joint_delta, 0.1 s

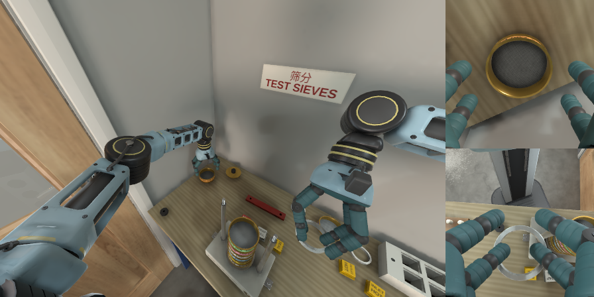R joints 118 46 -100 112 149 -96 -3, 290 -109 318, -58 20 -79, 33 94 0, 27, tips 19 -21 131, 19 22 131, -19 18 130, -19 -18 130. L joints 89 21 -110 42 104 -76 -34, 626 235 72, 0 1 -100, -59 81 0, 87, tips 19 52 131, 19 -51 131, -19 -51 131, -19 51 132. Torso joints 688. Base. Camera 138 22 602, 77 20 -61, 25 -97 0

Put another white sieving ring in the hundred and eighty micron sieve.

R499384507433522559547501t500500500i500501500m500529502r500471502 L501501500502500500501501t500500500i500500500m500500500r500501500 B500500500
